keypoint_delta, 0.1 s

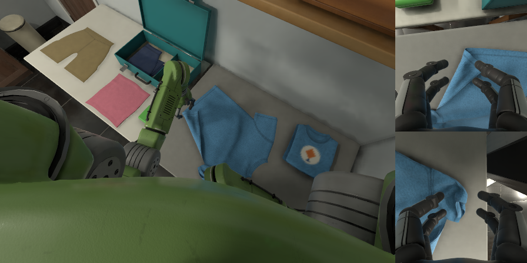R 63 715 31, 0 100 0, -69 0 -72, 59, tips 19 -37 147, 18 38 147, -18 38 147, -18 -37 147. L -71 688 373, 0 100 0, 69 0 72, 46, tips 18 31 147, 18 -31 147, -18 -31 147, -18 31 147. Base. Camera 1565, 0 94 35, 100 0 0

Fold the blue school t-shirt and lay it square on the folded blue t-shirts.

R500490497503501503497500497t500500500i500500500m500501500r500500500 L500500500503500503497500497t500500500i500500500m500500500r500500500 B500500500
